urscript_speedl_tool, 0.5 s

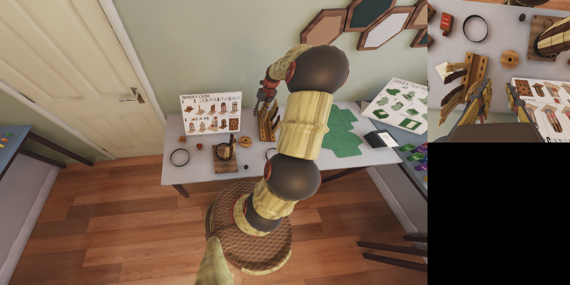R 289 699 617, -1 100 -2, -98 -1 -22, 34. Base. Camera 945, 0 87 49, 100 0 0

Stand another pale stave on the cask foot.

speedl(in_tool([-0.092, -0.179, 0.054, -0.01, -0.01, 0.47]), a=5)
rq_move(189)
set_base([0.000, 0.000, 0.000])
